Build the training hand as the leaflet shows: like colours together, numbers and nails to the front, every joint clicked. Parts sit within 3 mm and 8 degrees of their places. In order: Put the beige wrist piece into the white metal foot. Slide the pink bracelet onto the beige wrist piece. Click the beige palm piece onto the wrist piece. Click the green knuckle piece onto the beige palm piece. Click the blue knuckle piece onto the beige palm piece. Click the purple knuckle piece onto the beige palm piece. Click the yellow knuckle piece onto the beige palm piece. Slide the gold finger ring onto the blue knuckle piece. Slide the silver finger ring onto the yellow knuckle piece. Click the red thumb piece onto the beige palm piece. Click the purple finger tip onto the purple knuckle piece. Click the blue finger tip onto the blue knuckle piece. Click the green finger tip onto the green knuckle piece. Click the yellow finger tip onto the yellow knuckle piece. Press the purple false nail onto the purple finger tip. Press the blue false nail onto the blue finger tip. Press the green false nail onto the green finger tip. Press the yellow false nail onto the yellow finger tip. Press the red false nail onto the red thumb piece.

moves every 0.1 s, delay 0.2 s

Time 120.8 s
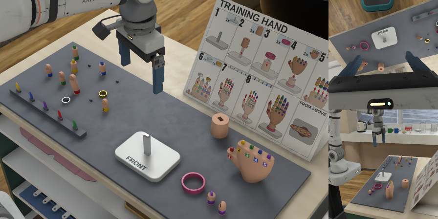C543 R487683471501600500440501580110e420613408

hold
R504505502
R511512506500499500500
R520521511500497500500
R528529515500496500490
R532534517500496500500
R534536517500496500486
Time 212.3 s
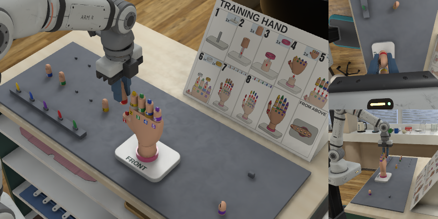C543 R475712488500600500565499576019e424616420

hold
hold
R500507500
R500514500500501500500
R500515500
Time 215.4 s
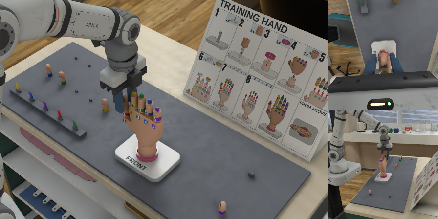C543 R476715486501600500566500575033e425616420

R506460495500512500500
R512462487500514500500
R524475477500515500500
R534492468500516500500
R538506464500517500500
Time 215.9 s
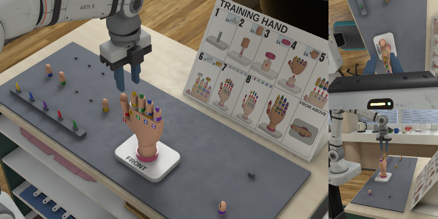C543 R480697483501600500579499561033e422615415

R538515464500517500500
R536522465499516500500
R535528466499516500500
R534530467500517500500
R534530467500517499500
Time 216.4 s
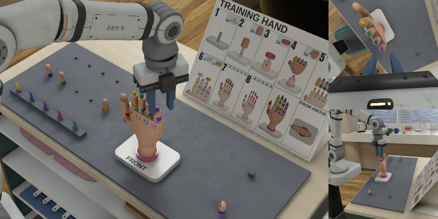C543 R501705462500600500595500532033e430616412

R534530467499517499500
R534530467499517499500
R534530467500517499500
R534530467500516500500
R533529469500516500500
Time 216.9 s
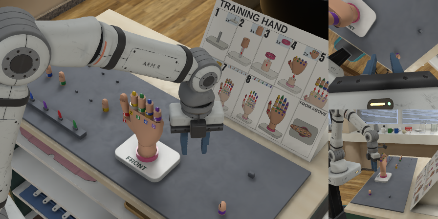C543 R520721445500600500600500500033e444620412

R531528472499515499500
R521525480499512499500
R511521489500508499500
R504513497500504499500
R500504499
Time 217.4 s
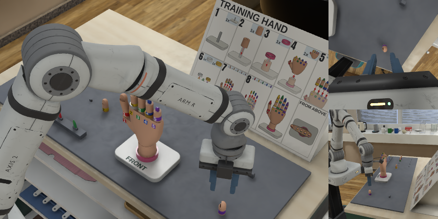C543 R532734432500600500597500477033e456625411

hold
R500499500500500500500
hold
R500502500
R499510500
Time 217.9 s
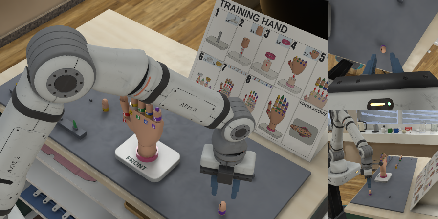C543 R533736432501600500597499475033e458627411

R500520500
R500528500500501500500
R500531500
R499525500
R500517500
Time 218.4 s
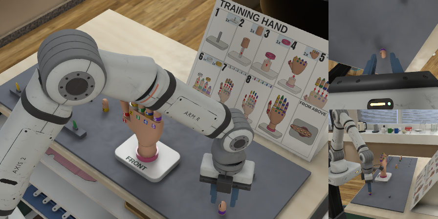C543 R533745432500600500597500475033e462629412

R500508500
hold
hold
R500499500500500500467
hold
R500500500
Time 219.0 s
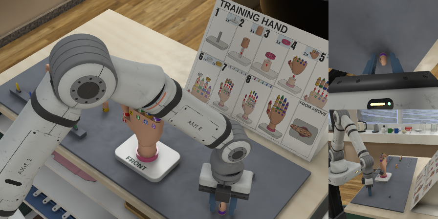C543 R533752432501600500597499475033e466632413

hold
hold
hold
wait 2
R500490500
R500480500500499500500
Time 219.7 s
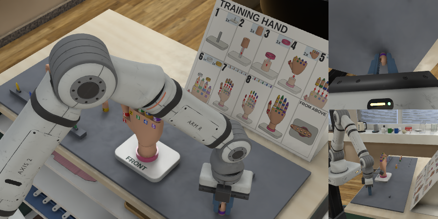C543 R533752432501600500597499475017e466632413

R499471500500494500500
R498467502500489500500
R495462505500485500500
R491459509500483500500
R486460514500481500500
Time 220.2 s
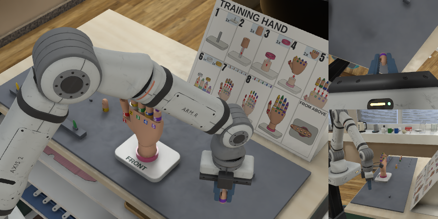C543 R532739433501600500599499485017e460628412

R483463518500481501500
R479467521500481501500
R477469523500481500500
R475471525500482500500
R475472525500482501500
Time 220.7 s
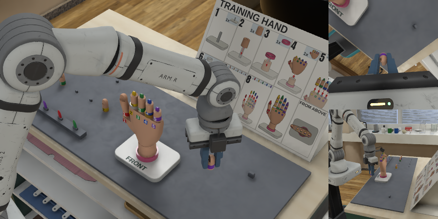C543 R522717443501600500597499524017e444620412

R475473525500481501500
R474473526500481500500
R474474526501482500500
R474476526501482501500
R473481527500482501500
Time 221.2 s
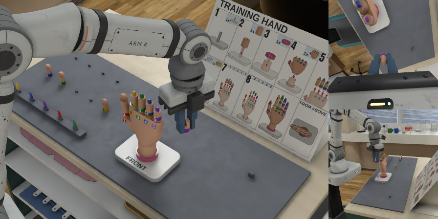C543 R510704455501600500585499553017e434617412

R473486527500483500500
R478492522500487500500
R485497515500491501500
R493500508501495501500
R498500503
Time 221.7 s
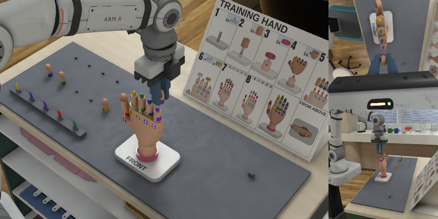C543 R496696469501600500565500576017e426615412

hold
hold
R500508500
R500514500
R500515500
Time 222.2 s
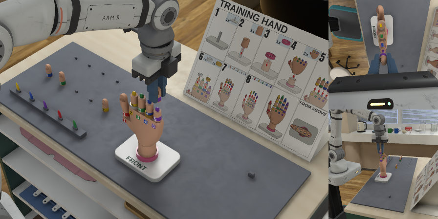C543 R495696469500600501564499576017e426615412

R500512500
R500510500
R500510499
R500511500
R500513500499499500500
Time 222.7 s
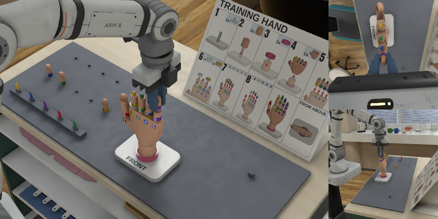C543 R495703469501600501564499576017e428615413

R500512500
hold
hold
R500503500
R500499500500500500500
R500498500
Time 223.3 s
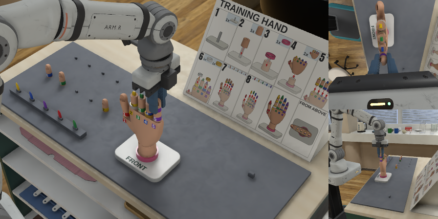C543 R495704469501600500564499577017e428615414

hold
hold
R500500500500500500513
R500501500
hold
R500501500
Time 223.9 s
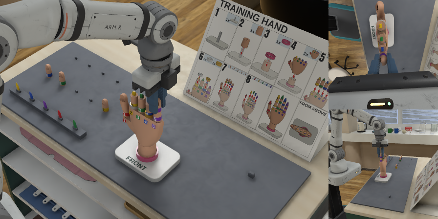C543 R495704469501600500564499577021e428615414

hold
hold
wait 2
R500489500
R499478501
R493474507
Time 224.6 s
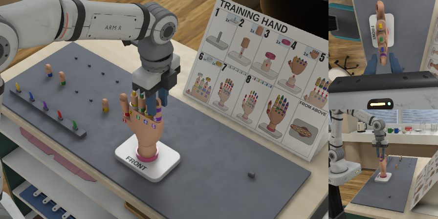C543 R496703470501600500564499577030e427615413

R486478515
R476488527
R468499536
R464508540
R463512540
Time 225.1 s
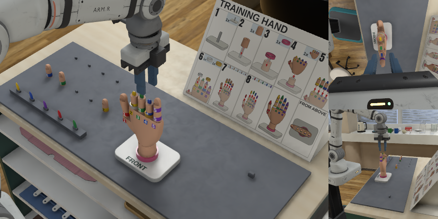C543 R486695480501600500564499577030e424615414

R464516540
R464519539
R465521539
R465522539500501501503
R465522539
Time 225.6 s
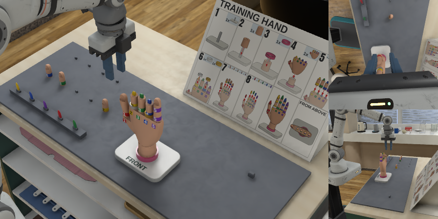C543 R469702499501600500564499577030e423616422

R465522539
R465521539501500500500
R465521539
R465521539
R465522539
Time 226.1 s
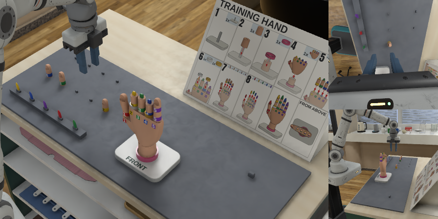C543 R448715522501600500564499576033e421623440

R465522539
R465521539
R465521539
R465521538
R466521537
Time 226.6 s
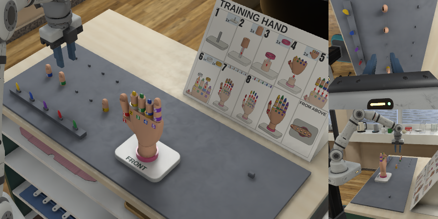C543 R429726543501600500564499576033e416633458

R468519535
R475515528500501501500
R483511520
R492505510501500500500
hold
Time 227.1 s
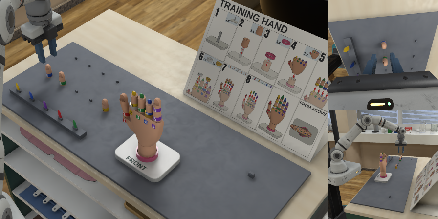C543 R414735560500600500565500576033e411646473

hold
hold
R500511500
R500521500
R500529500
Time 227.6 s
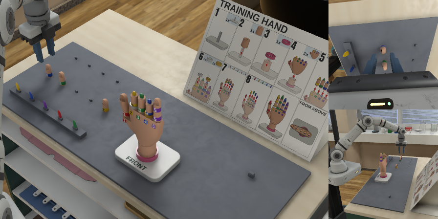C543 R414736561501600501565499576033e410647473

R500530500
R500525499
R500517499
R500508500
hold
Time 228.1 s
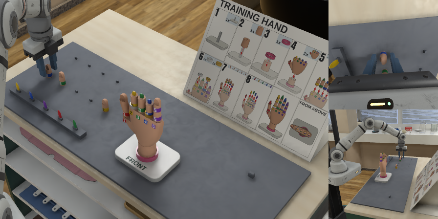C543 R414750561501600500565499576033e410651477

hold
R500499500500500500467
hold
hold
hold
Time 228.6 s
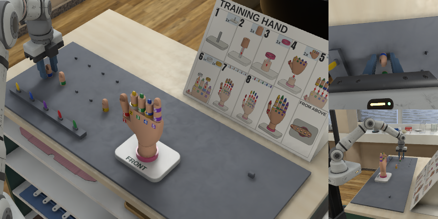C543 R414751561501600501565499576031e410652477

hold
hold
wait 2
R500490500
R500479499
R503468497
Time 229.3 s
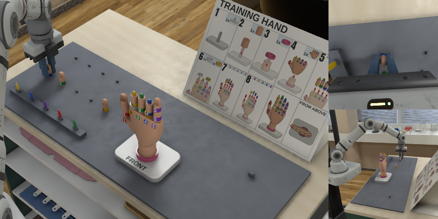C543 R414751561501600500565499576017e410652477

R507462492
R516462482
R525465472
R531471465
R533477462
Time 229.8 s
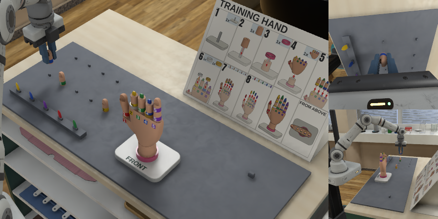C543 R420731553501600501565499576017e413640467

R534480461
R535480461
R535480461
R534480461
R534479461
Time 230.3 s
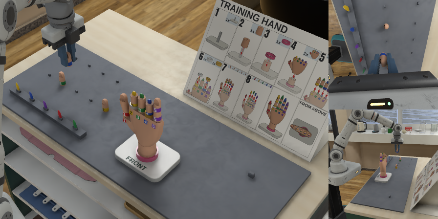C543 R437721535500600501565499576017e418629452

R534479462
R535480462
R535480461
R534480461
R534480461
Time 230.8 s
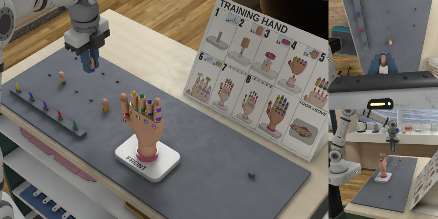C543 R457709512500600501565499576017e422619431

R535480462
R535480462499499500500
R535479461
R534480461
R534484462
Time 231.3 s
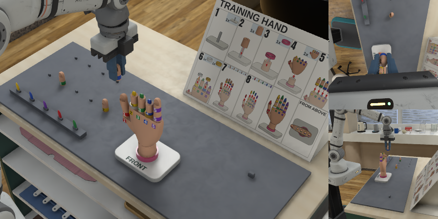C543 R473700493500600500564500577017e423616421

R533489464
R527494471
R519497480
R509499490
R503500497
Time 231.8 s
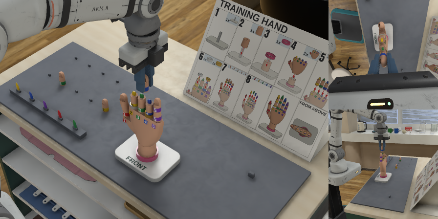C543 R489693475500600500564500577017e424615413

hold
hold
R500507500
R500514500
R500515501
R500512500
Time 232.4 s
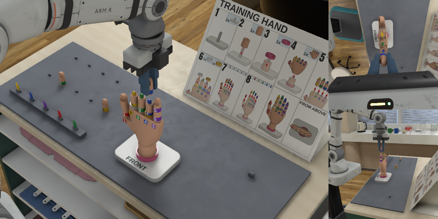C543 R491694473501600500564500577017e424615412

R500510500
R500510500
R500512500
R500513500
R500511500
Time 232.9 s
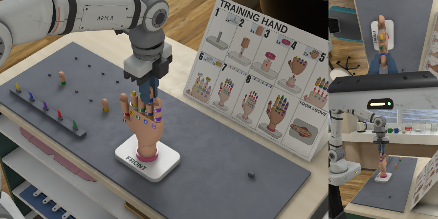C543 R491700473501600500564500577017e426615414

hold
hold
R500503500
R500499500500500500500
R500498500
